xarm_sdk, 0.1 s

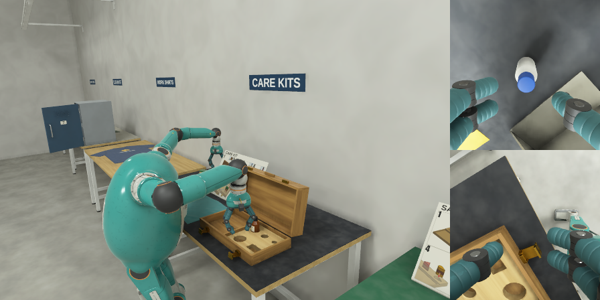R 353 -359 203, 0 0 -100, -100 -1 0, 39, tips 0 -29 145, 12 28 147, -12 28 147. L 378 673 140, -1 0 -100, 94 -34 -1, 48, tips 0 33 146, 12 -32 147, -12 -32 147. Base. Camera 183 -1411 775, 12 96 -24, 99 -13 -4
right.set_servo_cartesian([353.2, -359.2, 202.9, 179.9, 0.0, -89.3])
right.set_gripper_position(264)
right.move_thumb(0.0, -28.5, 145.1)
right.move_index(11.5, 27.8, 146.6)
right.move_middle(-11.5, 27.8, 146.6)
left.set_servo_cartesian([377.6, 673.2, 140.4, -179.5, 0.1, 70.3])
left.set_gripper_position(324)
left.move_thumb(0.0, 33.1, 145.8)
left.move_index(11.5, -31.9, 146.8)
left.move_middle(-11.5, -32.1, 146.8)
base.move(0.0, 0.0, 0.0)

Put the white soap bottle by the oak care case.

right.set_servo_cartesian([353.3, -359.2, 202.9, 179.9, 0.0, -89.3])
right.set_gripper_position(268)
right.move_thumb(0.0, -28.8, 145.2)
right.move_index(11.5, 28.2, 146.7)
right.move_middle(-11.5, 28.2, 146.7)
left.set_servo_cartesian([377.6, 670.2, 123.4, -179.5, 0.1, 70.3])
left.move_thumb(0.0, 32.6, 145.7)
left.move_index(11.5, -32.0, 146.7)
left.move_middle(-11.5, -32.2, 146.8)
